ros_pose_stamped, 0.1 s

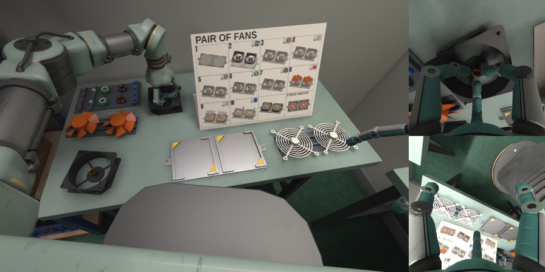R 297 -356 195, 0 0 -100, -24 97 0, 142, tips 0 -82 147, 71 41 147, -71 41 147. L 626 202 25, 0 0 -100, 34 -94 0, 25, tips 0 21 133, 18 -10 132, -18 -10 132. Base. Camera 98 5 545, 57 5 -82, 8 -100 0
right_pose: {position: {x: 0.2971, y: -0.3563, z: 0.1950}, orientation: {x: -0.119, y: 0.993, z: 0.000, w: 0.001}}
right_gripper: {position: 0.1421}
right_thumb: {thumb_x: 0.0000, thumb_y: -0.0818, thumb_z: 0.1467}
right_index: {index_x: 0.0707, index_y: 0.0408, index_z: 0.1467}
right_middle: {middle_x: -0.0707, middle_y: 0.0408, middle_z: 0.1467}
left_pose: {position: {x: 0.6258, y: 0.2018, z: 0.0245}, orientation: {x: 0.985, y: 0.175, z: -0.001, w: 0.000}}
left_gripper: {position: 0.0251}
left_thumb: {thumb_x: 0.0000, thumb_y: 0.0206, thumb_z: 0.1327}
left_index: {index_x: 0.0178, index_y: -0.0101, index_z: 0.1322}
left_middle: {middle_x: -0.0178, middle_y: -0.0101, middle_z: 0.1322}
base: {forward: 0.0000, left: 0.0000, turn_left: 0.000}

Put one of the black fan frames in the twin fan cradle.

right_pose: {position: {x: 0.2972, y: -0.3563, z: 0.1951}, orientation: {x: -0.119, y: 0.993, z: -0.001, w: 0.001}}
left_pose: {position: {x: 0.6259, y: 0.2017, z: 0.0141}, orientation: {x: 0.985, y: 0.175, z: 0.000, w: 0.000}}
left_thumb: {thumb_x: 0.0000, thumb_y: 0.0207, thumb_z: 0.1327}
left_index: {index_x: 0.0183, index_y: -0.0100, index_z: 0.1322}
left_middle: {middle_x: -0.0183, middle_y: -0.0100, middle_z: 0.1322}
